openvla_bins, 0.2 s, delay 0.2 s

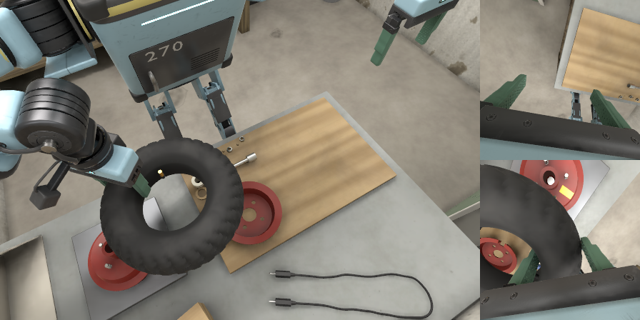R -216 47 514, 4 48 88, -96 -22 16, 70. L 320 -225 543, 3 49 87, -87 44 -21, 110. Base. Camera 620, -3 -49 -87

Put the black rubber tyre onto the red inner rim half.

96 145 121 126 128 129 139 128 128 128 128 128 128 255 128 128 128
